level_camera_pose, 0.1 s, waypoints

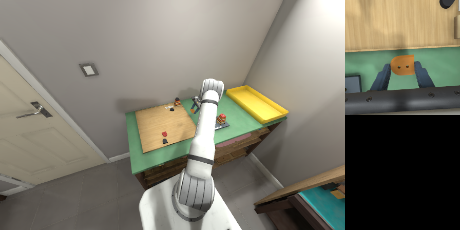R 194 710 770, -33 94 4, -37 -17 91, 46. Base. Head -25 45. Camera 1578, 0 71 71, 100 0 0
R548678442467594504463483591046 B500500500 E500500

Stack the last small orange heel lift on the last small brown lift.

R554674439479596517515486598040 B501500500 E496500
